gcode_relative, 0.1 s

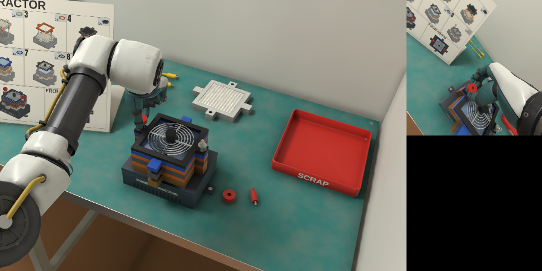R 452 -383 147, 0 -1 -100, 91 41 -1, 19, tips 16 30 124, 24 64 125, 5 63 125, -10 41 61, -21 39 55. Base. Camera -126 -735 733, 68 25 -69, 39 -92 6

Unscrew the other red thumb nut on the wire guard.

G91 G1 X0.6 Y0.3 Z0.0 A-0.1 B-0.1 C10.0 S4.0
M100 (little) -0.6 0.1 -1.3
